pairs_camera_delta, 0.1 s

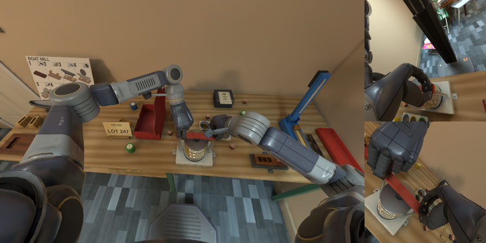R 142 55 589, -1 60 80, -19 -78 59, 19, tips 14 28 124, 24 62 125, 5 63 125, -10 42 56, -22 42 51. L -14 46 597, 0 60 80, -36 -75 56, 19, tips 16 -30 124, 24 -63 126, 7 -64 125, -10 -42 56, -22 -41 51. Base. Camera 712, 0 -60 -80

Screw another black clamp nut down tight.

R: position x=+1 y=+0 z=+0 rotation rx=-0.1 ry=+3.7 rz=+4.1 grip=-15 thumb thumb_x=+4 thumb_y=+25 thumb_z=-9 index index_x=-2 index_y=-12 index_z=-4 middle middle_x=+0 middle_y=-13 middle_z=-6 ring ring_x=+0 ring_y=+0 ring_z=+1 little little_x=+0 little_y=+0 little_z=+0 | L: position x=+1 y=-1 z=+0 rotation rx=-0.1 ry=+3.0 rz=+4.0 grip=-15 thumb thumb_x=+0 thumb_y=-27 thumb_z=-10 index index_x=-2 index_y=+14 index_z=-5 middle middle_x=-1 middle_y=+14 middle_z=-6 ring ring_x=+0 ring_y=+0 ring_z=+0 little little_x=+1 little_y=+1 little_z=+1 | base forward=+0 left=+0 turn_left=+0.0
